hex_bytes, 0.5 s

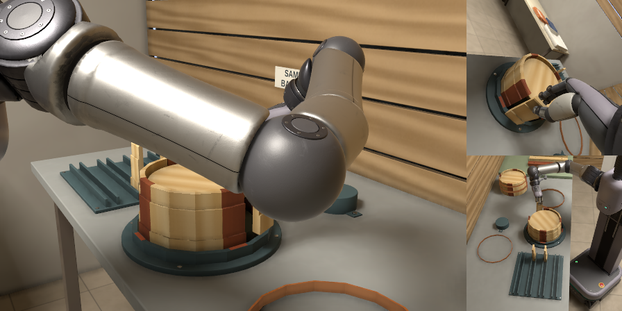R 46 237 711, -6 100 4, -81 -7 58, 4, tips 13 31 104, 20 47 106, 5 47 105, -8 36 47. Base. Camera 380, 0 29 96, 100 0 0

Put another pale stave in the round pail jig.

7EA80B8288037FF7F4FFF800800800800800800800800800800800800800800800
